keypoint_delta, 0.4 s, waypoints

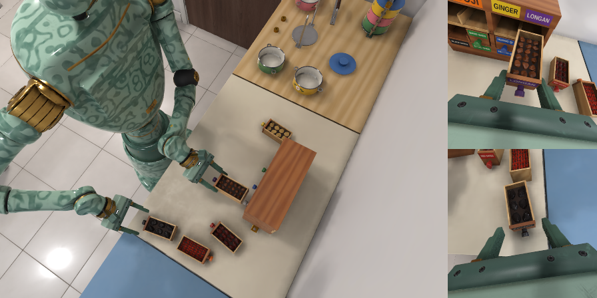R -325 1026 116, 63 74 -22, -34 0 -94, 72. L -40 964 245, 71 56 -43, -51 0 -86, 56. Base. Camera 1090, -2 93 36, 100 2 0

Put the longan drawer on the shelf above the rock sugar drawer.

R500500501 L504498485507499509496499492 B500500500
